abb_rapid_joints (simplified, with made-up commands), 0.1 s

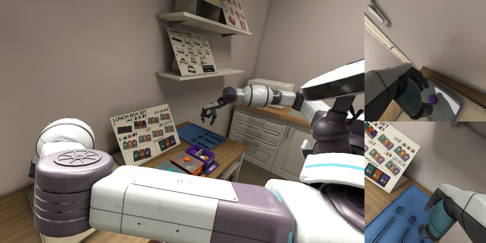R joints 131 71 -103 108 70 -58 41, 752 -394 155, 0 0 -100, 100 5 0, 26, tips 21 26 153, 22 90 155, 8 54 93. L joints 125 42 -110 62 65 -76 91, 943 499 79, -1 -1 -100, -43 -90 1, 44, tips 21 -26 153, 34 -90 155, 9 -90 154. Torso joints 420. Base. Camera 178 552 628, 60 -69 -41, -73 -68 7
T_ROB_R: MoveAbsJ [130.9,71.2,-102.9,108.0,70.1,-57.6,40.6], v10, fine, tool0;
T_ROB_R: g_MoveTo 25.7;
T_ROB_R: Set_thumb [21.1,25.8,153.0];
T_ROB_R: Set_index [22.2,89.8,154.8];
T_ROB_R: Set_middle [8.1,54.0,92.6];
T_ROB_L: MoveAbsJ [124.8,42.1,-110.4,62.3,64.6,-76.1,91.3], v10, fine, tool0;
T_ROB_L: g_MoveTo 43.9;
T_ROB_L: Set_thumb [21.2,-25.9,153.1];
T_ROB_L: Set_index [33.7,-90.0,154.7];
T_ROB_L: Set_middle [9.1,-90.5,154.3];
Set_torso [420.4];
Set_base [0.0,0.0,0.0];

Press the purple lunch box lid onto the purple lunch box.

T_ROB_R: MoveAbsJ [130.9,71.3,-102.9,108.1,70.2,-57.6,40.6], v10, fine, tool0;
T_ROB_R: g_MoveTo 25.6;
T_ROB_R: Set_thumb [21.2,25.5,153.0];
T_ROB_R: Set_index [22.1,89.9,154.8];
T_ROB_R: Set_middle [8.5,53.9,92.1];
T_ROB_L: MoveAbsJ [123.8,41.5,-110.3,61.1,64.0,-75.5,91.8], v100, fine, tool0;
T_ROB_L: g_MoveTo 44.4;
T_ROB_L: Set_thumb [21.0,-25.7,153.1];
T_ROB_L: Set_index [33.7,-90.5,154.0];
